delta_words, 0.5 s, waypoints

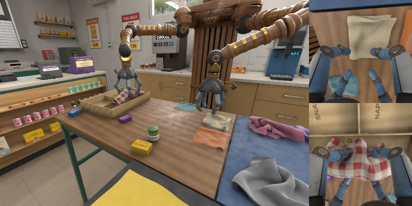R -188 281 955, 0 100 0, 98 0 22, 89, tips 0 -56 178, 54 -4 179, -4 53 178, -54 4 179. L 315 327 758, 0 100 0, 14 0 -99, 80, tips 0 50 179, 50 0 179, 0 -50 178, -49 0 179. Base. Camera 391, -1 36 93, 100 2 0

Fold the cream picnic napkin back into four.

R left 5 down 16 away 3 tipaway 0 close 15t500507499i489504497m504491498r512496498 L right 27 down 17 near 52 cw 1 open 1t500499500i500499500m500500500r500500500 B500500500
